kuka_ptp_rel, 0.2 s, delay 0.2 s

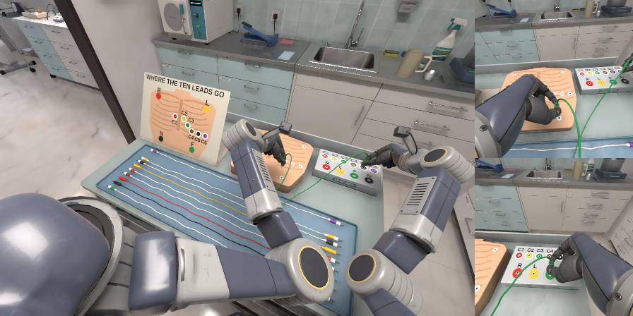R joints -10 54 29 58 5 -68 9, 723 -148 127, 14 55 -82, 97 -25 0, 0, tips 15 36 124, 16 58 125, 7 44 64, -10 43 57, -22 42 52. L joints -50 64 80 96 -22 -78 -15, 592 107 142, 14 -53 -84, -97 -26 0, 0, tips 15 -36 124, 16 -58 125, 7 -45 64, -10 -43 57, -22 -41 52. Torso joints 614. Base. Camera 107 35 618, 63 31 -71, 45 -90 0

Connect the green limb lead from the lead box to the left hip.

R: PTP_REL {A1 0.16, A2 -0.71, A3 0.16, A4 -1.20, A5 0.57, A6 1.67, A7 -0.78}
L: PTP_REL {A1 -0.30, A2 -1.72, A3 1.38, A4 -1.16, A5 1.95, A6 1.83, A7 -0.65}
L: GRIP(0.0)
